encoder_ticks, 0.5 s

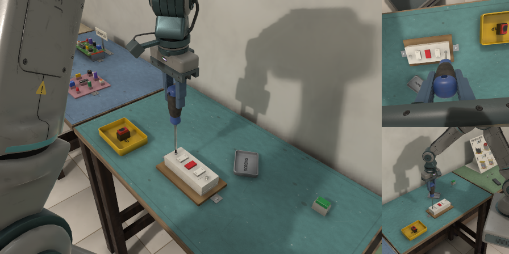R joints 7 26 12 109 -8 45 39, 534 18 215, 1 -1 -100, 49 87 0, 31. Torso joints 600. Base. Camera -13 -214 589, 75 26 -61, 34 -94 2
2127,2341,2180,3292,1960,2559,2487,31,600,0,0,2048

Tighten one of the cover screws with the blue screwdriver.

1970,2343,1986,3287,2084,2562,3172,22,600,0,0,2048
